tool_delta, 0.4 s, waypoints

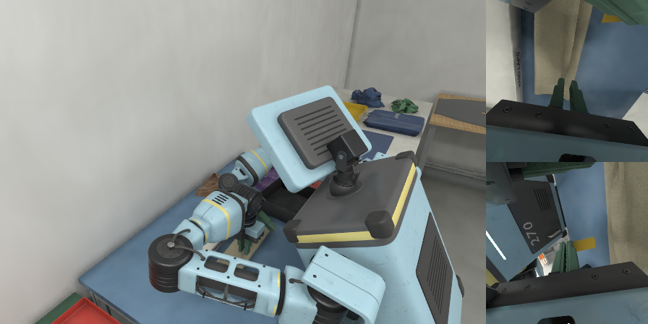R 92 740 836, 72 50 -48, -42 87 27, 2. L -1 771 764, -4 100 2, 84 4 -54, 12. Base. Camera 821, 0 50 86, 100 1 0

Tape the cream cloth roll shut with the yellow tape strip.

R524513504499500499501 L500519500515500500500 B500500500
